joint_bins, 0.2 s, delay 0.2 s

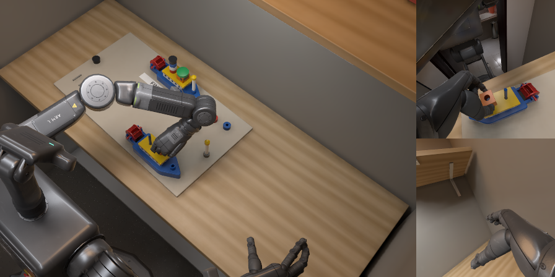R joints 17 51 67 135 66 -91 70, 328 -473 404, 86 38 -34, 49 -80 34, 96, tips 15 -12 123, 21 106 124, 4 106 125, -13 107 122, -28 104 102. L joints 106 -8 -118 51 136 -115 -120, 441 24 122, 0 38 -93, 100 -2 -1, 18, tips 16 -23 124, 15 -66 125, 6 -45 63, -10 -43 55, -22 -42 51. Torso joints 248. Base. Camera -60 -574 1405, 41 33 -85, 67 -74 3

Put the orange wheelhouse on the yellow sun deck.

128 127 128 128 128 128 127 255 128 128 128 128 128 128 128 128 128 128 128 128 128 128 128 121 129 136 127 118 126 130 7 128 128 128 128 128 128 128 128 128 128 128 128 128 128 128 129 128 128 128
